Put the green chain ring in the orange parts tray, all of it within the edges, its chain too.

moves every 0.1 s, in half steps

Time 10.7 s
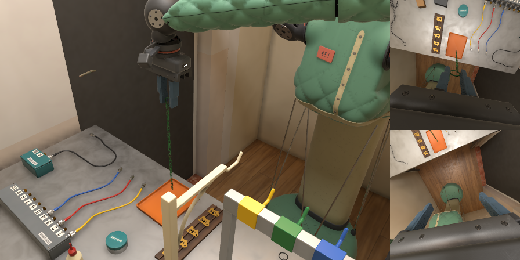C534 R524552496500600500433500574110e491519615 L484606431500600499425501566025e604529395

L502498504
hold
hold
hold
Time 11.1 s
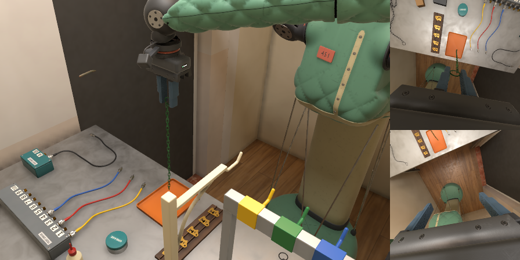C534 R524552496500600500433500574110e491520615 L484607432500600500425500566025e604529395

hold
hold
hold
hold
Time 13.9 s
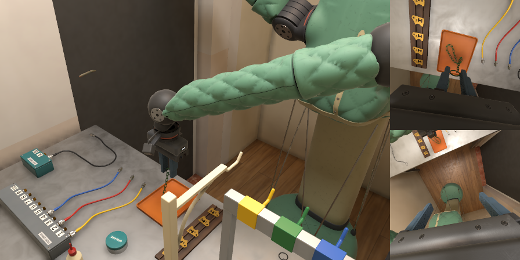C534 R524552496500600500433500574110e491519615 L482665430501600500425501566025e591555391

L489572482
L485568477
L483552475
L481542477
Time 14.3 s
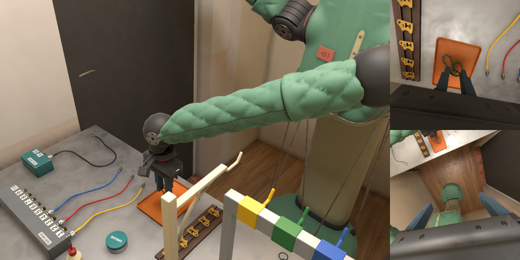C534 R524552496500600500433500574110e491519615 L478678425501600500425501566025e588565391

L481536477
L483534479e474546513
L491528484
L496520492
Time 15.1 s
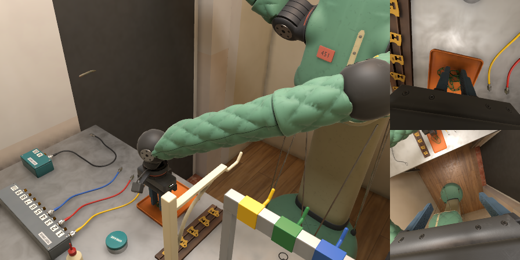C534 R524552496500600500433500574110e491519615 L475687421500600500425500566025e584573392

L504496500500500502520
hold
L502496500500500500500
hold
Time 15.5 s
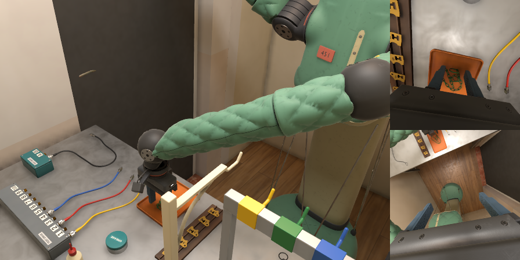C534 R524552496500600500433500574110e491519615 L474687421500600500425500566045e585573392

L502496500500500500508
L504488500
L504476500500500500519
L504454500
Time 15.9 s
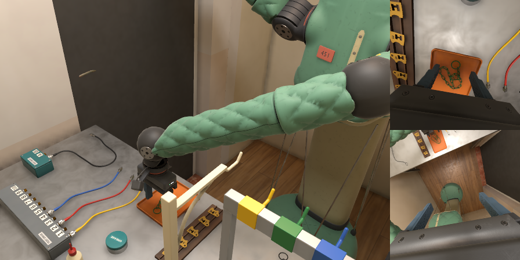C534 R524552496500600500433500574110e491519615 L475684421500600500425500566072e585572392

L502436500500500500522
L502416500e504468506
L504404502500500500518e504460508
L502402502
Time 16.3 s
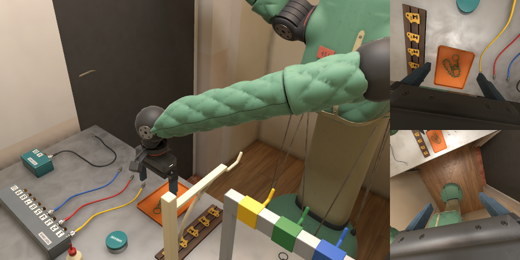C534 R524552496500600500433500574110e491519615 L475667421500600500425500566110e588563392

L502410500
L504434500
L504454498
L502476500
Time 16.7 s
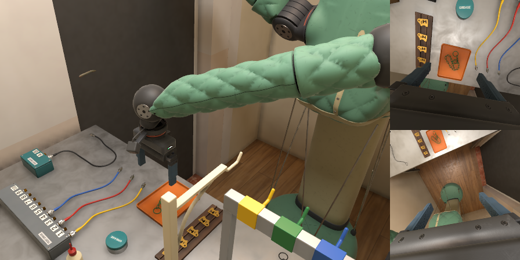C534 R524552496500600500433500574110e491519615 L475655421500600500425500566110e591556392

hold
hold
hold
hold
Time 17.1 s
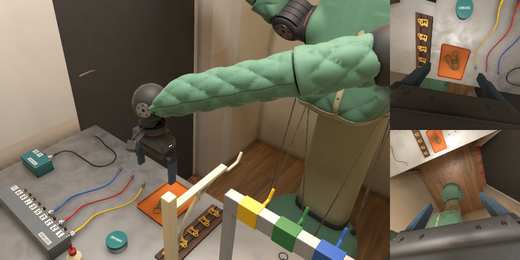C534 R524552496500600500433500574110e491519615 L474654421500600500425500566110e591555392

L504496500
hold
hold
hold
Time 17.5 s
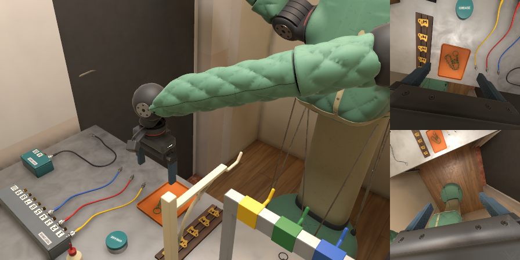C534 R524552496500600500433500574110e491519615 L474654421500600500425500566110e591555392

done
